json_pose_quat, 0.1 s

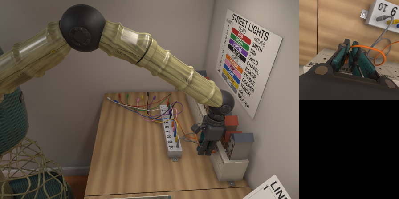R 886 -444 83, -8 4 -100, 29 96 1, 9. Base. Camera 483 -939 718, 27 79 -55, 95 -32 1
{"arm": {"position": [0.886, -0.444, 0.083], "rotation": [0.040, -0.149, -0.988, -0.013], "gripper": 0.009}, "base": [0.000, 0.000, 0.000]}

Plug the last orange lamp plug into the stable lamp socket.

{"arm": {"position": [0.885, -0.445, 0.082], "rotation": [0.037, -0.151, -0.988, -0.008], "gripper": 0.000}}
